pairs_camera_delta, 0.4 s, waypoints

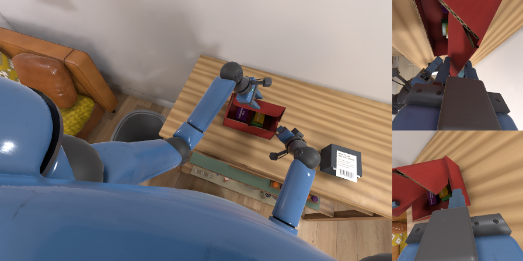R 372 -4 794, 5 -42 91, 78 58 23, 0. L 257 -120 761, 63 31 71, 32 -94 13, 35. Base. Camera 792, 0 -46 -89

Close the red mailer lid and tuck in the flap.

R: position x=+0 y=+3 z=+5 rotation rx=-0.9 ry=+0.2 rz=-0.2 | L: position x=-8 y=+38 z=+22 rotation rx=+17.4 ry=+5.3 rz=-2.8 grip=+1 | base forward=+0 left=+0 turn_left=+0.0
